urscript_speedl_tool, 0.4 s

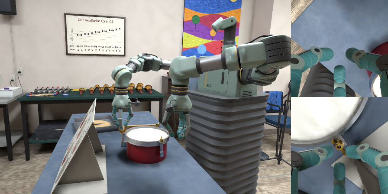R -110 309 943, 0 100 0, -88 0 -48, 22, tips 0 -19 147, 16 10 146, -17 10 147. L 124 266 714, 0 100 0, -100 0 -3, 21, tips 0 19 147, 16 -9 146, -17 -9 147. Base. Camera 462, 0 18 98, 100 -2 0

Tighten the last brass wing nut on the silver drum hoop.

speedl(in_tool([-0.009, 0.002, 0.045, 0.01, 0.00, 0.29]), a=5) # right
rq_move(216) # right
set_thumb([0.000, 0.000, 0.000]) # right
set_index([0.000, 0.000, 0.000]) # right
set_middle([0.000, 0.000, 0.000]) # right
speedl(in_tool([0.000, 0.000, 0.000, 0.00, 0.00, 0.00]), a=5) # left
rq_move(216) # left
set_thumb([0.000, 0.000, 0.000]) # left
set_index([0.000, 0.000, 0.000]) # left
set_middle([0.000, 0.000, 0.000]) # left
set_base([0.000, 0.000, 0.000])
